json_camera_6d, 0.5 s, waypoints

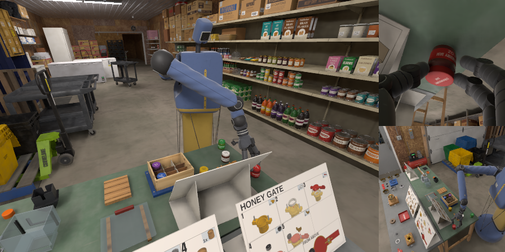R 352 217 956, 31 95 4, 67 -25 70, 41, tips 0 -31 177, 15 36 178, -15 29 178. Base. Camera 1485, -2 -90 -44
{"arm": {"position": [0.352, 0.217, 0.956], "rotation": [-0.670, 0.190, 0.717, 0.673, -0.253, 0.695], "gripper": 0.041, "thumb": [0.000, -0.031, 0.177], "index": [0.015, 0.036, 0.178], "middle": [-0.015, 0.029, 0.178]}, "base": [0.000, 0.000, 0.000]}

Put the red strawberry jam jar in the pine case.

{"arm": {"position": [0.338, 0.135, 0.916], "rotation": [-0.725, 0.247, 0.643, 0.580, -0.285, 0.763], "gripper": 0.026, "thumb": [0.000, -0.019, 0.174], "index": [0.015, 0.036, 0.178], "middle": [-0.015, 0.013, 0.174]}, "base": [0.000, 0.000, 0.000]}
